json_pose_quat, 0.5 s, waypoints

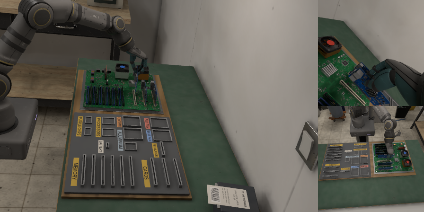R 552 255 137, 0 0 -100, 100 0 0, 0, tips 13 34 104, 21 45 105, 4 44 105. Base. Camera 381 -1149 798, 17 85 -49, 98 -12 13
{"arm": {"position": [0.552, 0.255, 0.137], "rotation": [0.001, 0.708, 0.707, 0.001], "gripper": 0.000, "thumb": [0.013, 0.034, 0.104], "index": [0.021, 0.045, 0.105], "middle": [0.004, 0.044, 0.105]}, "base": [0.000, 0.000, 0.000]}

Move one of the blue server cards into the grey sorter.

{"arm": {"position": [0.553, 0.240, 0.144], "rotation": [0.000, 0.708, 0.707, 0.001], "gripper": 0.001, "thumb": [0.015, 0.049, 0.098], "index": [0.018, 0.038, 0.102], "middle": [0.005, 0.036, 0.101]}}
